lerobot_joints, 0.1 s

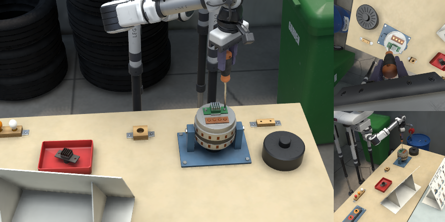R joints 42 108 -63 103 116 -111 -149, 654 101 325, 0 1 -100, 63 -78 0, 31. Torso joints 656. Base. Camera 1876 -158 1261, -74 5 -67, 8 100 0
{"j1.pos": 41.8, "j2.pos": 108.3, "j3.pos": -62.5, "j4.pos": 102.6, "j5.pos": 115.5, "j6.pos": -110.6, "j7.pos": -148.8, "grip.pos": 28, "t1.pos": 656.0, "forward.pos": 0.0, "left.pos": 0.0, "turn_left.pos": 0.0}

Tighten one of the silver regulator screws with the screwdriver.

{"j1.pos": 41.6, "j2.pos": 107.2, "j3.pos": -62.3, "j4.pos": 103.1, "j5.pos": 114.7, "j6.pos": -111.0, "j7.pos": -160.6, "grip.pos": 20, "t1.pos": 655.9, "forward.pos": -0.1, "left.pos": 0.1, "turn_left.pos": 0.0}
